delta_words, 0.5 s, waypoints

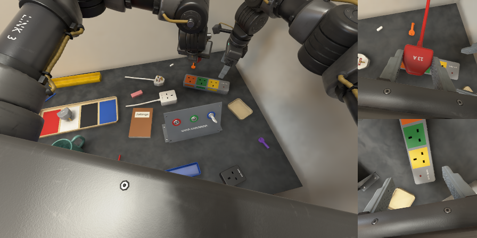R 183 484 509, -17 99 4, 24 0 97, 84. L 67 440 530, 14 79 59, 97 0 -23, 48. Base. Camera 628, 0 88 48, 100 0 0

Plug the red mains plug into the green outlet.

R left 2 ccw 1 L left 3 tipaway 0 close 13 B501500489
